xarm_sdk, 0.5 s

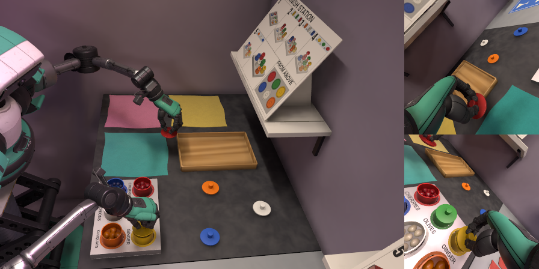R 493 -218 867, 0 0 -100, 93 37 0, 9, tips 15 35 124, 24 58 125, 7 60 125, -10 43 56, -22 42 51. L 585 172 905, 1 2 -100, -95 31 0, 8, tips 16 -33 124, 23 -54 125, 6 -59 125, -10 -43 56, -22 -42 51. Base. Camera 520 -800 1694, 15 76 -64, 99 -12 10
right.set_servo_cartesian([492.6, -218.0, 867.3, -180.0, 0.1, 111.7])
right.set_gripper_position(76)
right.move_thumb(15.4, 35.2, 124.0)
right.move_index(23.8, 58.2, 125.2)
right.move_middle(6.7, 59.5, 125.5)
right.move_ring(-10.0, 43.2, 55.8)
right.move_little(-21.9, 41.7, 51.1)
left.set_servo_cartesian([584.7, 171.7, 905.4, -180.0, 0.9, -107.9])
left.set_gripper_position(72)
left.move_thumb(15.5, -33.2, 123.8)
left.move_index(23.4, -54.0, 124.7)
left.move_middle(6.4, -58.5, 125.1)
left.move_ring(-10.0, -43.1, 55.6)
left.move_little(-21.8, -41.6, 50.6)
base.move(0.0, 0.0, 0.0)

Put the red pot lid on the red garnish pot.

right.set_servo_cartesian([492.2, -217.9, 857.6, -180.0, 0.1, 111.7])
right.set_gripper_position(0)
right.move_thumb(16.8, 48.8, 119.6)
right.move_index(22.1, 51.9, 123.0)
right.move_middle(6.0, 52.9, 121.8)
right.move_ring(-10.2, 43.5, 55.6)
right.move_little(-21.2, 40.8, 51.8)
left.set_servo_cartesian([584.6, 171.7, 905.5, -180.0, 0.9, -107.9])
left.set_gripper_position(0)
left.move_thumb(14.5, -46.2, 119.8)
left.move_index(22.7, -51.5, 123.8)
left.move_middle(5.4, -47.5, 119.1)
left.move_ring(-10.1, -43.4, 55.4)
left.move_little(-21.2, -40.8, 51.2)
base.move(-0.2, 0.0, 0.0)
